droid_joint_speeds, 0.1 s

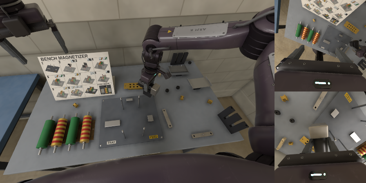R joints 107 26 -116 92 -71 14 -72, 514 -121 1017, 0 0 -100, -74 68 0, 49. L joints 158 30 -141 95 -83 53 153, 468 248 1292, 0 0 -100, 35 -94 0, 110. Torso joints 809. Base. Camera 131 -8 1510, 58 -7 -81, -12 -99 0

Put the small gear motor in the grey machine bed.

[-0.02, -0.48, -0.10, -0.39, 0.11, 0.17, -0.60, 0.64, 0.00, 0.01, 0.00, 0.01, 0.00, -0.01, 0.00, 0.00, 0.002, 0.000, 0.000, 0.00]
